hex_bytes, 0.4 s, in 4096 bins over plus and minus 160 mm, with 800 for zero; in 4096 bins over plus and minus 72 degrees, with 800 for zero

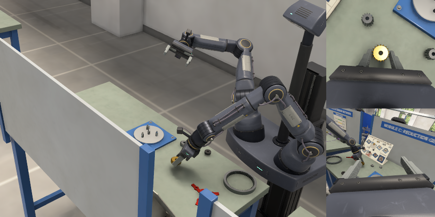R 110 852 1825, -29 7 -95, -90 -34 25, 110. L 125 1157 1412, -49 86 17, 33 0 94, 48. Base. Camera 1208, 3 53 85, 100 -5 0

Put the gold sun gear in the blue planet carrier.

8037FD7FC80080080000082D9A94F17AF7F9884A6C800800800
